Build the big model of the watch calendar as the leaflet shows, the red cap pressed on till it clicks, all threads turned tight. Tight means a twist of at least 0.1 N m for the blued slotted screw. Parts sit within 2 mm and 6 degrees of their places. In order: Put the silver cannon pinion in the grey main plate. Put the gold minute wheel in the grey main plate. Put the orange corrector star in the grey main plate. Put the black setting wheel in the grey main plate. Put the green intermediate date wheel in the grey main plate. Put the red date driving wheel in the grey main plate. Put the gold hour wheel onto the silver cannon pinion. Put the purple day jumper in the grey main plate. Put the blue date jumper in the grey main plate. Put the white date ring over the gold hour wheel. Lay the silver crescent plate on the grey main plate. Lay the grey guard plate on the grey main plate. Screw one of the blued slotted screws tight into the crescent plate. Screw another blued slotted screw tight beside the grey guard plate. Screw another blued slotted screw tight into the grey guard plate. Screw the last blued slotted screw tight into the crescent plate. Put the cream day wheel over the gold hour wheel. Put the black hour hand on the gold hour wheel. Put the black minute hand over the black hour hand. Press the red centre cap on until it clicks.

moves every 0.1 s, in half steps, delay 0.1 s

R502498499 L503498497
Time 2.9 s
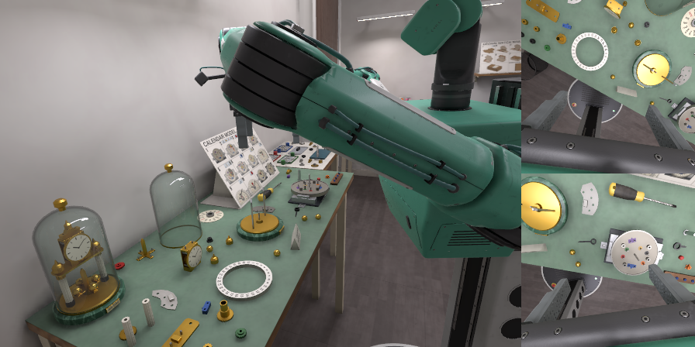C520 R527570521500600499506501600110e604528572 L489548432500600500507500600110e505507341

B500496495
B499487482
B497476466
B496465451
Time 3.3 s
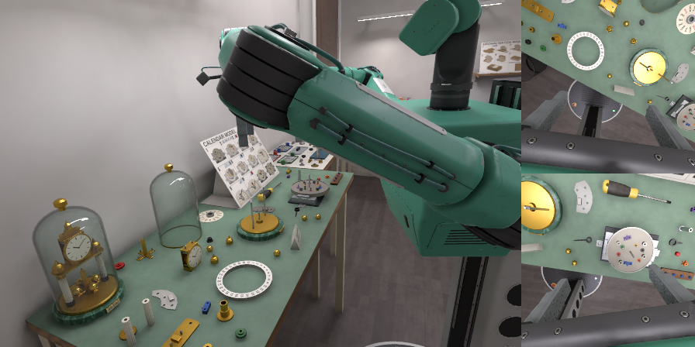C520 R531569527500600500510500600110e608529574 L489548439500600500511500599110e503507346

L507498512 B495456441
B494452435
B493452434
B494456437
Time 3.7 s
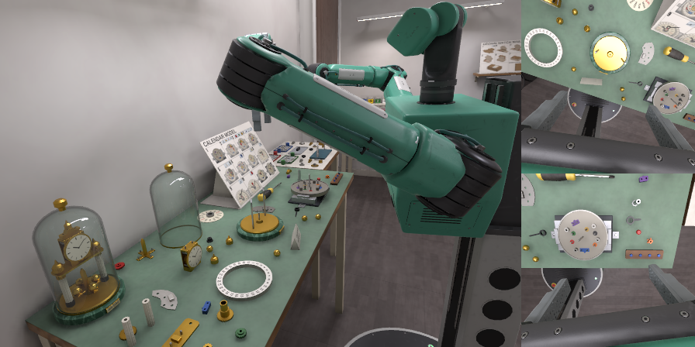C520 R558570560500600499528501596110e639529590 L501548482500600499529501596110e498507383

B495462446
B497471460
B498483476
hold
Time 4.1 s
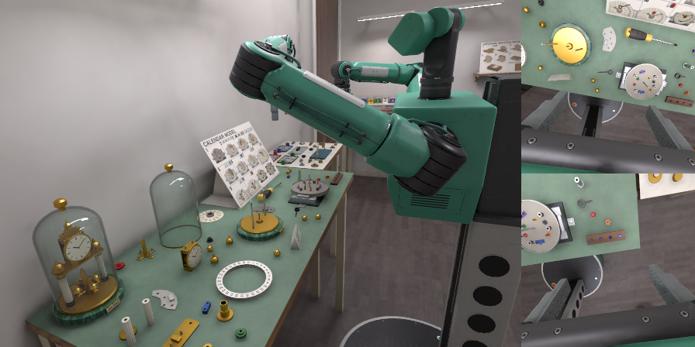C520 R584570581499600499541501591110e671528600 L516548511499600499542501591110e498507418

hold
hold
hold
hold
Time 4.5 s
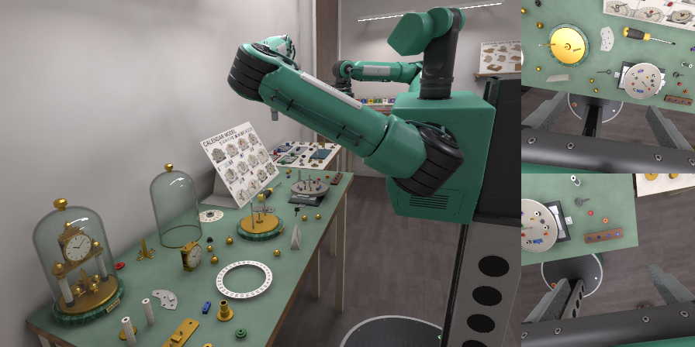C520 R584569580500600500542500591110e674528600 L515548511500600500543500590110e498507420

hold
hold
hold
hold
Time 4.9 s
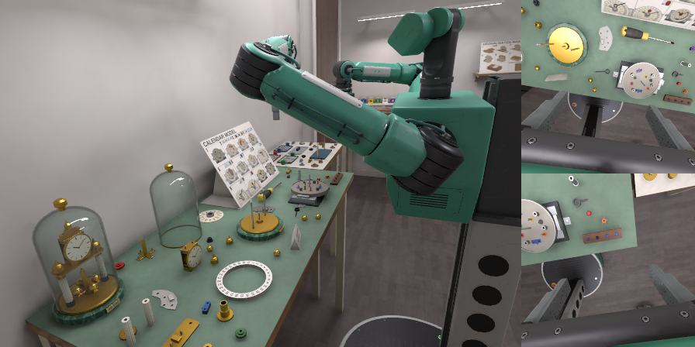C520 R585570581499600499542501591110e675528600 L516548512500600500543501590110e498507421

hold
R504520507500512500500
R508544516502526500500
R508564535502538499500
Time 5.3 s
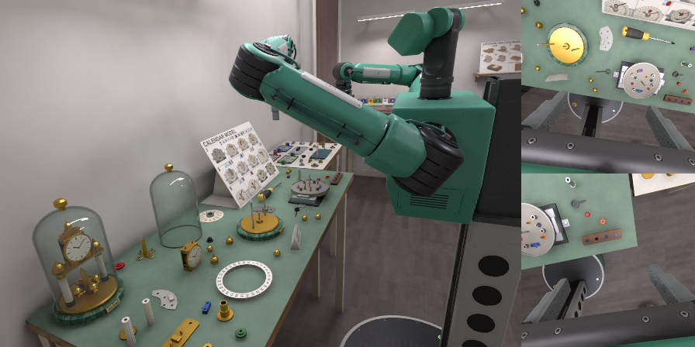C520 R585575583499600500550500586110e675534601 L516548512500600500543500590110e498507421

R502574552500544500500e503562511
R496576567500546500500e505532503
R491570576502544500500e500516502
R489562580502540500500e492522506
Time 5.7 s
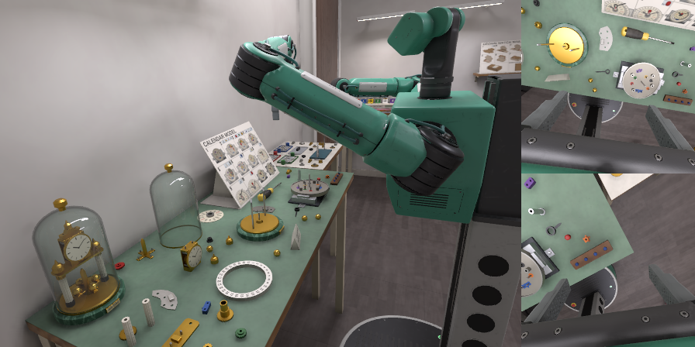C520 R584589595500600499573500568110e676542603 L516548512500600500543500590110e498507421

R485554579502534500500e483522510
R486540565502526500500e482500508
R491526545502518500500e482494506
R495508521
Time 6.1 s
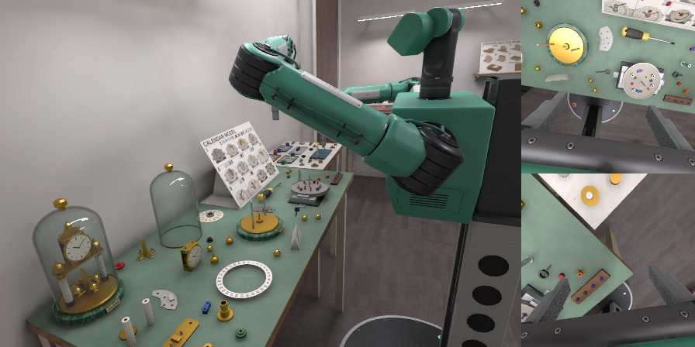C520 R580601612500600500588500548110e673544605 L516548512500600500543501590110e498507421

R499500504
R502496499
R503498497500500500500
R503498497
hold
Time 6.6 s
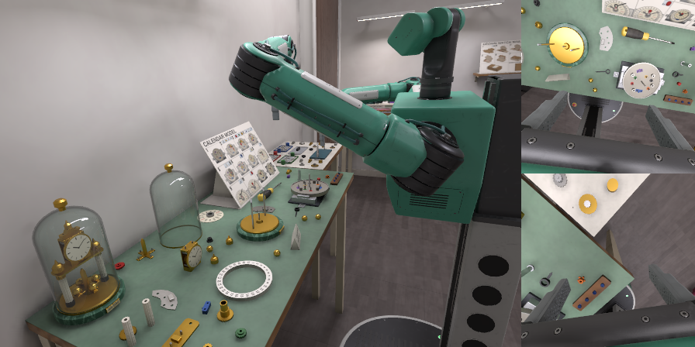C520 R580601612500600500588500547110e673544605 L516548512500600500543500590110e498507421

hold
hold
R505496497
R505494495
hold
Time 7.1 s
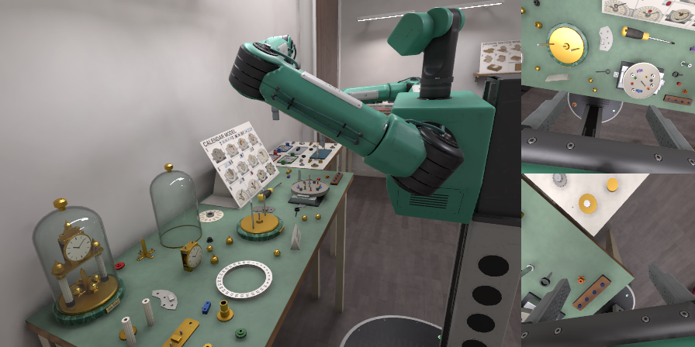C520 R580601612500600500588500547110e673544605 L516548512500600500543500590110e498507421

hold
R507494498
R518482500e510482492
R533470502500502500500e523452481
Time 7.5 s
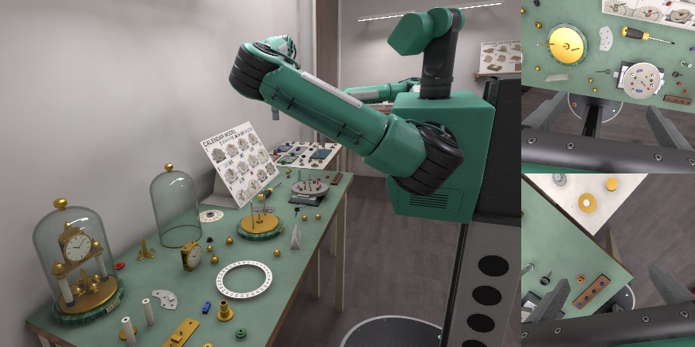C520 R581600612500600500588500547110e673545605 L516548512500600500543500590110e498507421

R550452504500506500500
R565442504500508500500
R553458495500514500500
R527488484500518500500
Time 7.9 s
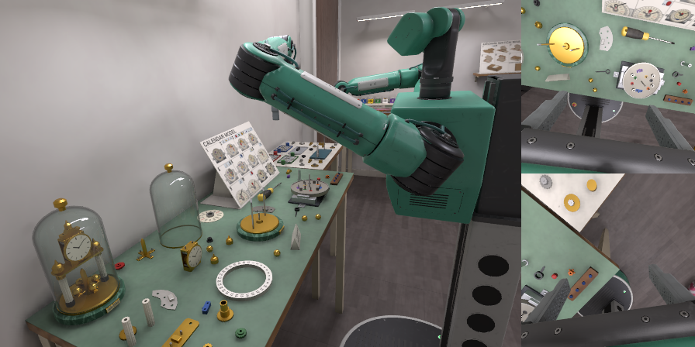C520 R592590614500600500590500543110e682529597 L516548512500600500543500590110e498507421

R489524479500516500500
R459550475500510500500
R454552478500506500500
R467536486500504500500
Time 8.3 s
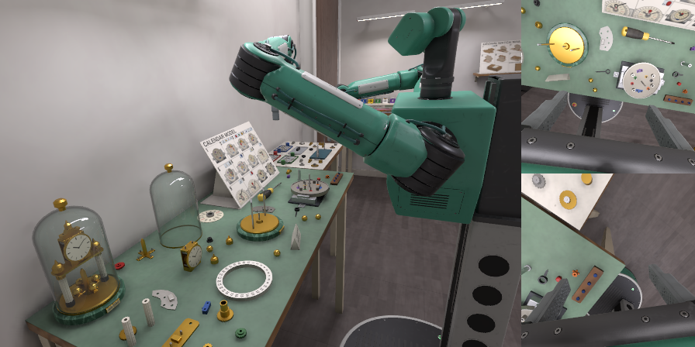C520 R588597609500600499594500534110e681530597 L516548512500600500543500590110e498507421

R484516490
hold
R503498497502500500500
hold
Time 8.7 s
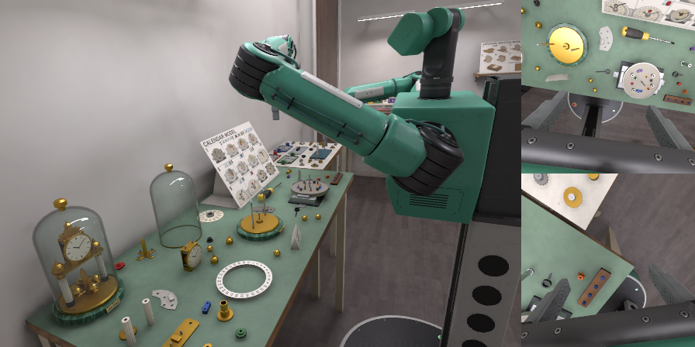C520 R584601608500600500595500532110e677538602 L516548512500600500543500590110e498507421

R499498496
R488494489500498500500
R478488480500496500500e475542518
R474488471500492500500e471518516
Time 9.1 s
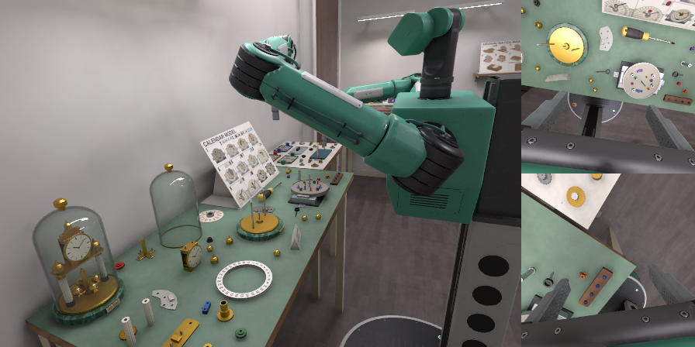C520 R582600607500600500594500533110e676540602 L516548512500600500543500590110e498507421

R482492454500484500500e476482506
R494498441500480500500e490468500
R515502456500484500500e512488495
R532508479500490502500e524496487
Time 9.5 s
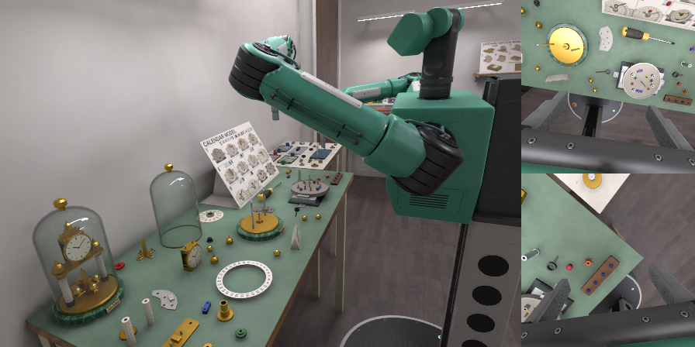C520 R579599597500600500590499544110e672539604 L516548512500600500543500590110e498507421

R526506494e521494489
R513502497500498500500e503498497
hold
hold
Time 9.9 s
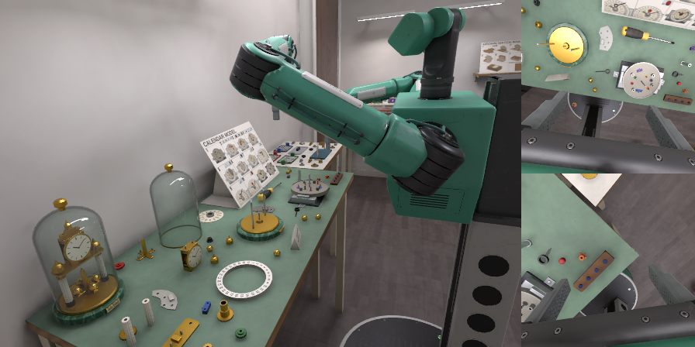C520 R583601596500600500588500547110e676537602 L516548512500600500543501590110e498507421

hold
hold
R486494497500496500500e482532514
R470492495500494500500e469522519
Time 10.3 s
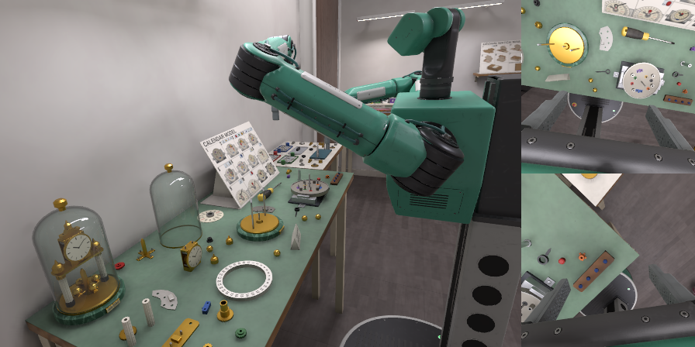C520 R583601596500600500588500547110e676537602 L516548512500600500543500590110e498507421

R457494498500492500500e450456510
R441490498500484500500e424386498
R433488498500476500500e415392495
R461492515500466502500
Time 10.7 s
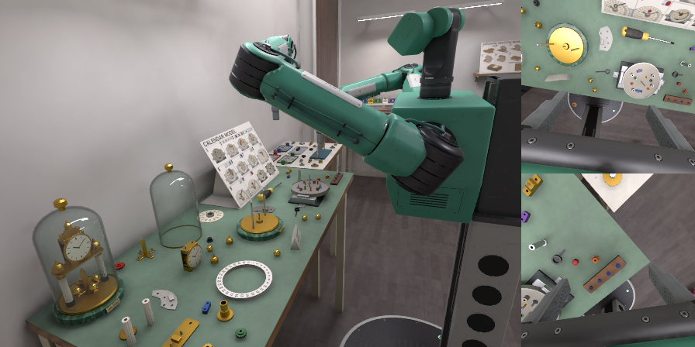C520 R572599596501600500583499555110e665529604 L516548512500600500543501590110e498507421

R503498538500460502500
R539502543500468502500e541538500
R553504534500480500500e554552499
R556502524502486500500e554570499
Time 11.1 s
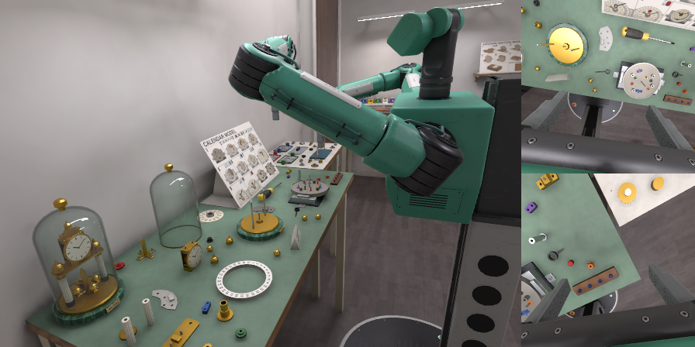C520 R574599604500600500568500574110e664528604 L517548512500600499543501590110e498507421

R549504518502490500500e547548493
R540504512500492500500e538510487
R527500507e519496490
Re502502499
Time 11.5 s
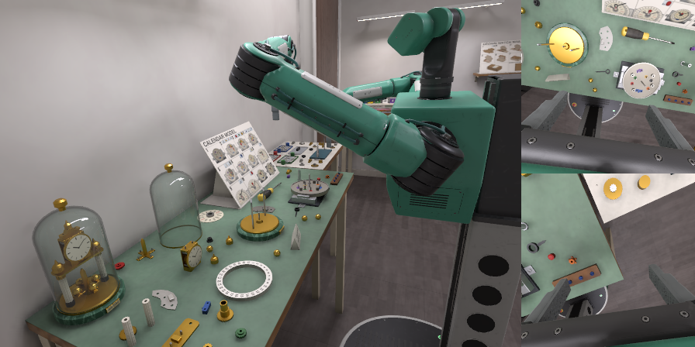C520 R583601608499600499562501579110e675538602 L516548512500600500543500590110e498507421

hold
hold
hold
R491490518
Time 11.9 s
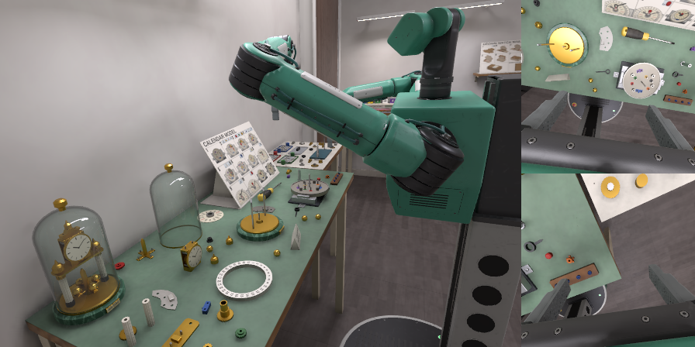C520 R583601608500600500562501579110e676537602 L516548512500600500543500590110e498507421

R480484538502498499500e475536518
R475482551e464486512
R471478557500498500500e454436503
R467472550500496500500
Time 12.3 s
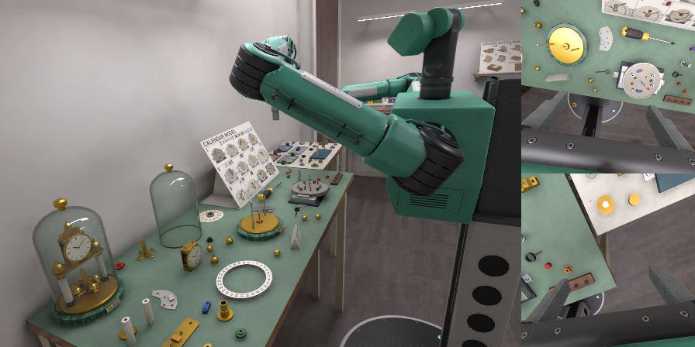C520 R579598617501600500561500579110e672539604 L516548512500600499543501590110e498507421

R473472516502494500500
R485476478501492502500
R506488435500492502500
R526502405
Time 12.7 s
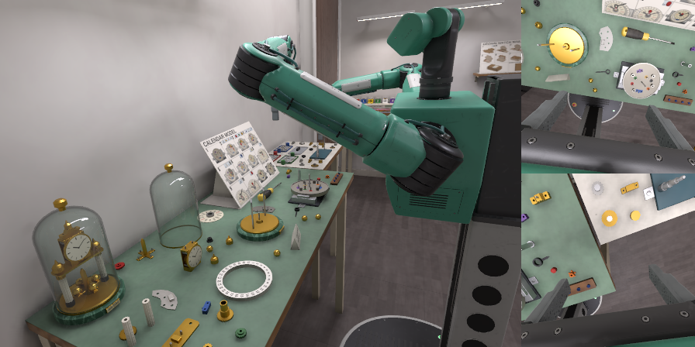C520 R574593618500600500557500582110e665529604 L516548512500600500543500590110e498507421

R537510394500496500500
R536512398
R530510419500498500500
R522508444
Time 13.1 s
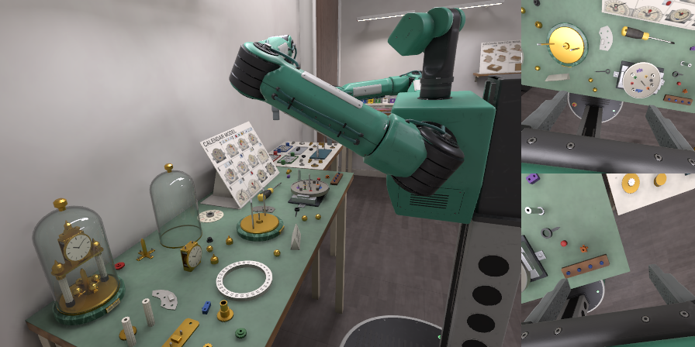C520 R580596597500600500555500584110e673537603 L516548512500600500543500590110e498507421

R514504468
hold
R503498497
hold
R500498498
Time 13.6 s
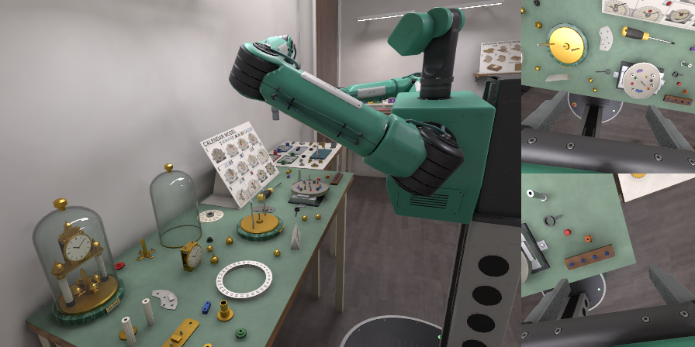C520 R582597592500600500555500584110e675539603 L516548512500600500543500590110e498507421

R488500497e483484504
R473500493e464458505
R461506484e448434503
R459512475
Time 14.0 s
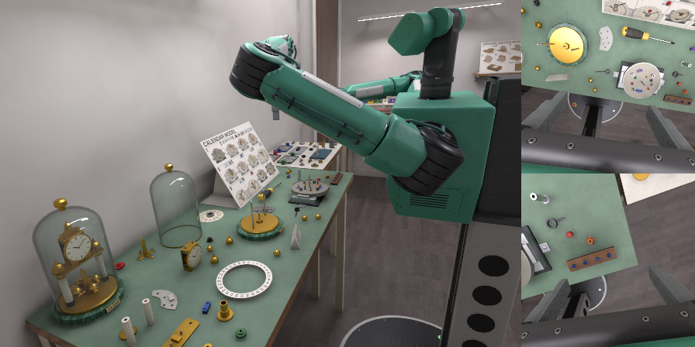C520 R580597592500600500555500584110e671535604 L516548512500600500543501590110e498507421

R497514472e486480499
R543510476500502502500e542540496
R556506483
R544504488
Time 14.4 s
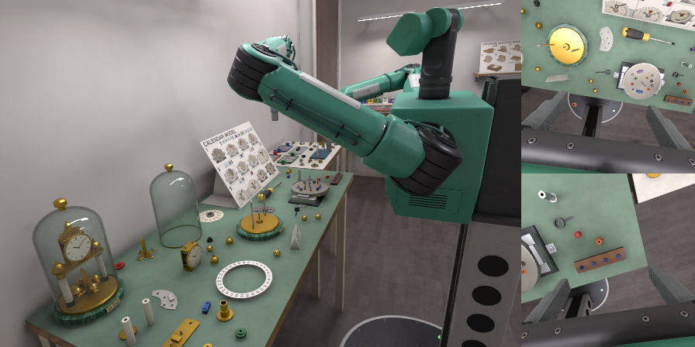C520 R578600587500600500555500583110e669532603 L516548512500600500543500590110e498507421

R522502493
R507498496
hold
hold
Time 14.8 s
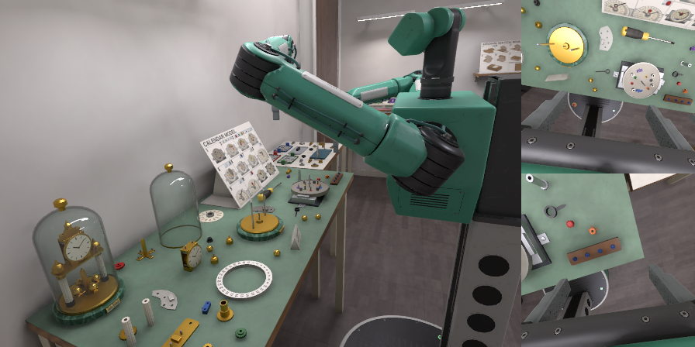C520 R584601586500600500555500583110e675537602 L516548512500600500543500590110e498507421

hold
hold
hold
R500498498
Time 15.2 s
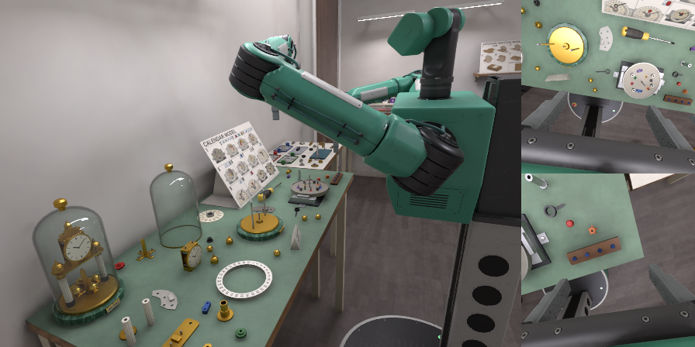C520 R584601586500600500555500583110e675536602 L516548512500600500543501590110e498507421

hold
hold
hold
R490482491
R475466484500502500500
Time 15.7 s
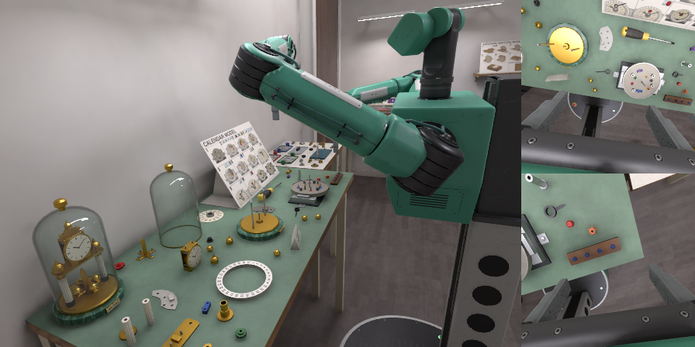C520 R584601586500600500555500583110e675537602 L516548512500600500543500590110e498507421

R460448478500506500500
R452436476500508500500
R464436481500512500500
R486450497500518500500
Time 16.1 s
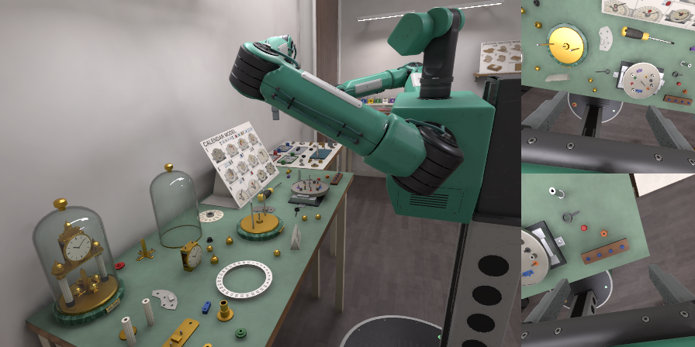C520 R576591582500600500558500581110e666525602 L516548512500600500543501590110e498507421

R524488520500518500500
R553526536500512502500
R554538532500506502500
R538528520500504500500e534574504
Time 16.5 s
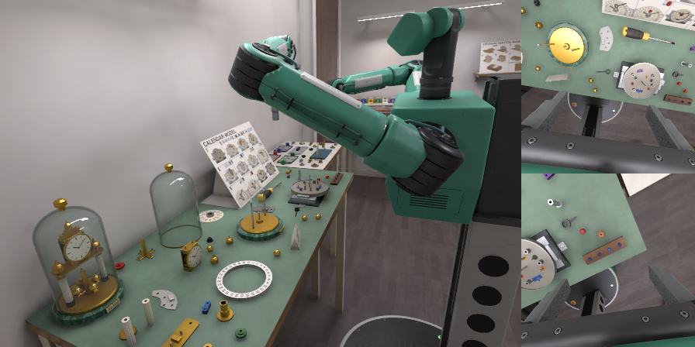C520 R581589587499600499568501574110e674538603 L516548512500600500543500590110e498507421

R519514507502502499500
hold
hold
hold
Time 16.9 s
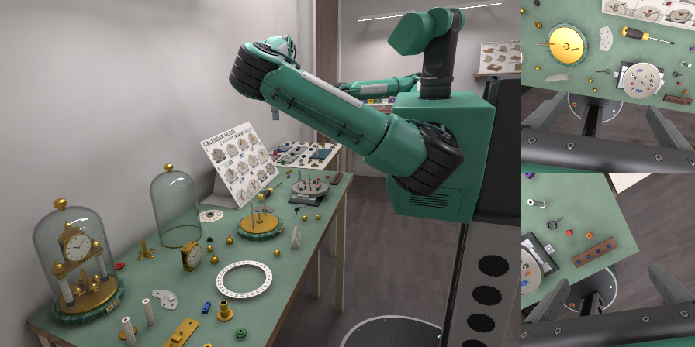C520 R584592588500600500569500573110e676540603 L516548512500600500543500590110e498507421

hold
hold
R518492502e519484488
R535488509
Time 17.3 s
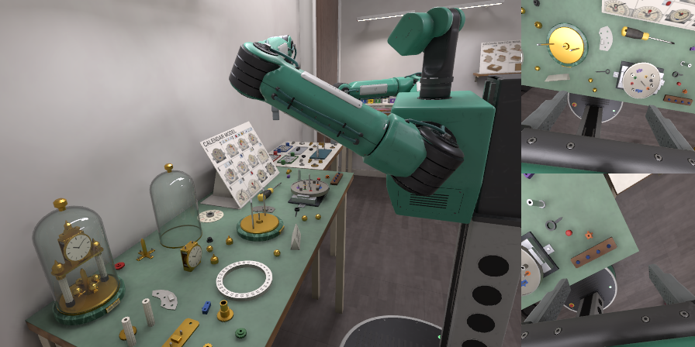C520 R584592589500600500569500573110e676540603 L516548512500600500543501590110e498507421

R551486525500504500500
R565490547500506500500
R541502566500506500500
R489522576500504500500
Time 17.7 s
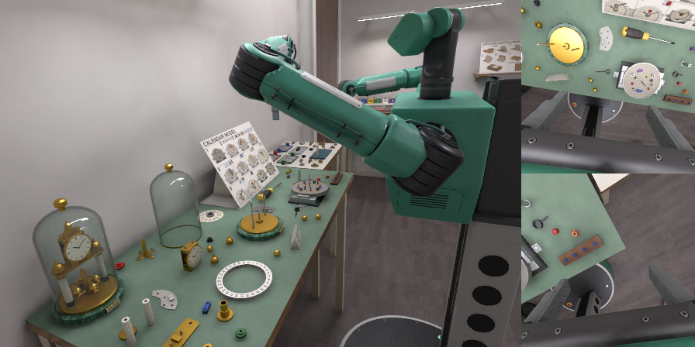C520 R594590595500600500570500571110e687527593 L516548512500600500543500590110e498507421

R448534568500504498500
R438534549
R441528531502502500500
R451522523
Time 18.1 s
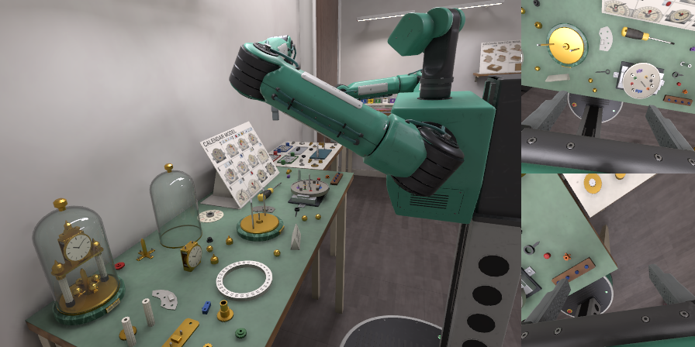C520 R587596609501600499572500569110e680539601 L516548512500600499543501590110e498507421

R458520519502502500500e437668530
R468516513e445622515
R481506503e466564506
hold
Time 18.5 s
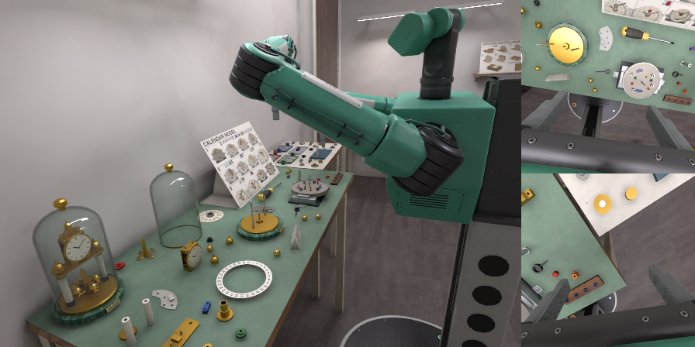C520 R578601614500600500573500569110e668568607 L516548512500600500543500590110e498507421

hold
hold
hold
hold
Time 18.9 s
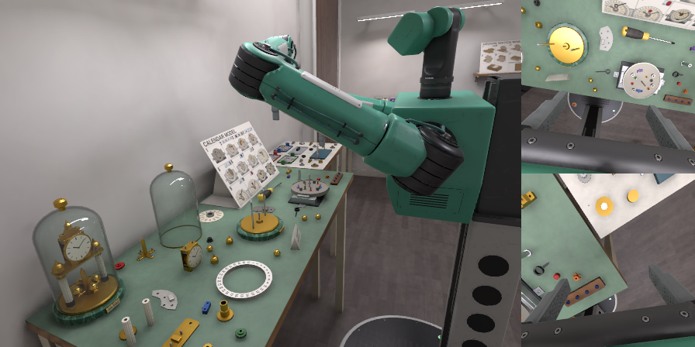C520 R577601614500600500573500569110e666571607 L516548512500600500543500590110e498507421

R500498498
hold
R501498496
hold
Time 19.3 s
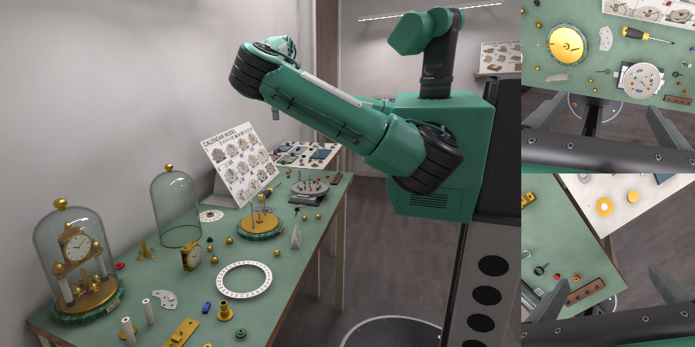C520 R577601614500600500573500569110e666571607 L516548512500600500543500590110e498507421

hold
R504484493500510500460e500492502
R506474483498522500460e501484502
R509476465495536497460e500494502
R509486449493550496460
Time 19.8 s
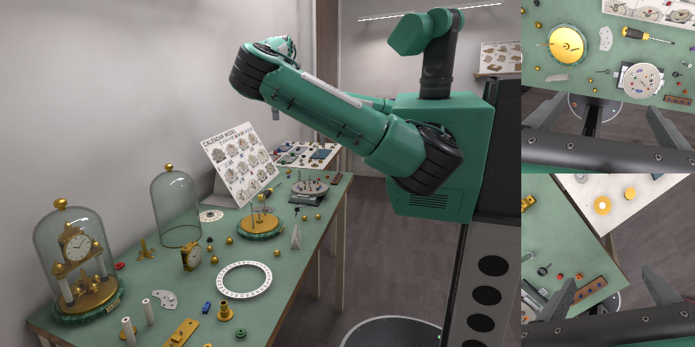C520 R577598613501600499578500563080e666569607 L516548512500600500543501590110e498507421

R501500438493558496463e491502502
R494510435490562498500e491504502
R483514436490564500500e485518502
R474516440490566500500e472534503
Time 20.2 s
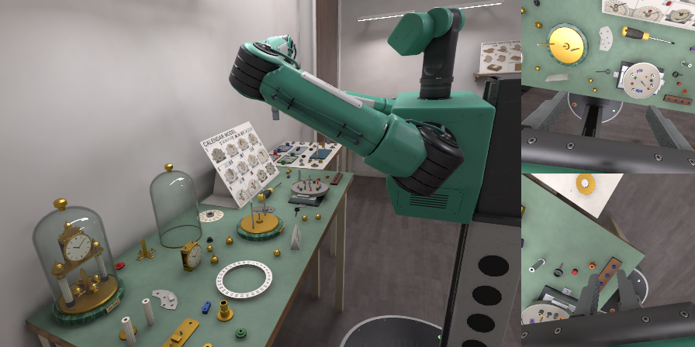C520 R577598601502600493597500526025e666568608 L516548512500600500543500590110e498507421

R464516444490566500500e466544504
R457516448489564501500e462548503
R449514456489564503500e458544502
R446512462491564504500
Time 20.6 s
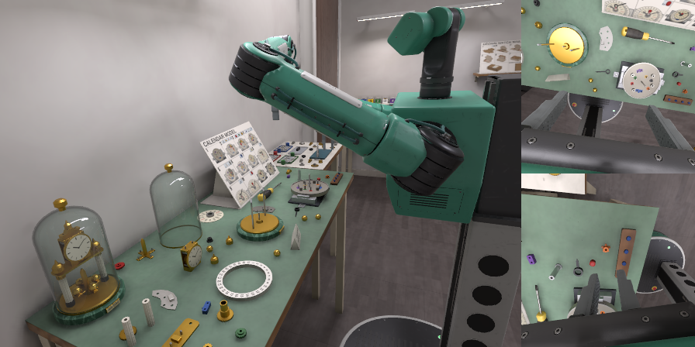C520 R569602589497599485597500478025e659576608 L516548512500600500543500590110e498507421

R442510469492564506500
R438510474492564506500
R436510484492564508500
R434512490494564509500
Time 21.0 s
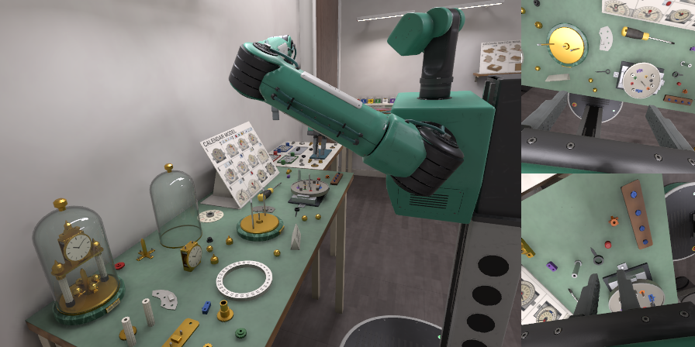C520 R555605582484597483572500431025e648586608 L516548512500600500543500590110e498507421

R437516497496566509500
R439520504496564509500
R450526510498560510500
R463532516500554510500
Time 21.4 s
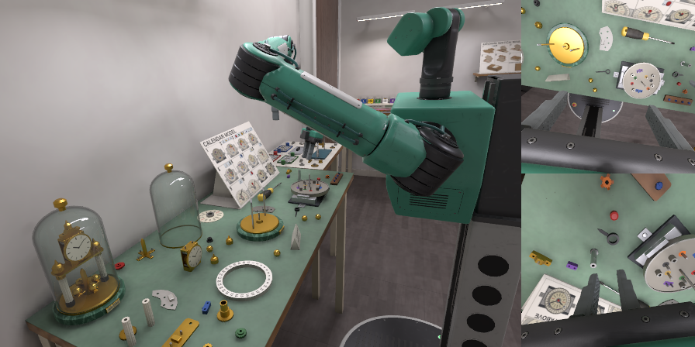C520 R542609582473595489537499407025e642592607 L516548512500600500543500590110e498507421

R480532516500540508500
R493526513499524504500
R499514506500510502500
hold
